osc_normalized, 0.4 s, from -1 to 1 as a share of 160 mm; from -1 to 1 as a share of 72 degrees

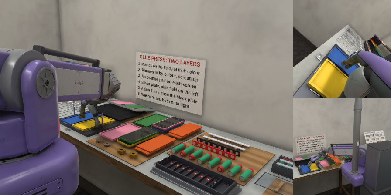R 503 382 836, 7 14 -99, 0 99 14, 89, tips 15 -5 122, 24 99 121, 6 99 123, -9 32 77, -19 32 70. Base. Camera -128 -519 1237, 71 65 -27, 68 -73 2

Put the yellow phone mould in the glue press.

[0.004, -0.024, 0.141, -0.004, -0.001, 0.000, -0.88, 0.001, 0.006, 0.000, 0.000, 0.000, 0.000, 0.000, 0.000, 0.000, 0.000, 0.000, 0.000, 0.000, 0.000, 0.000, 0.000, 0.000, 0.000]
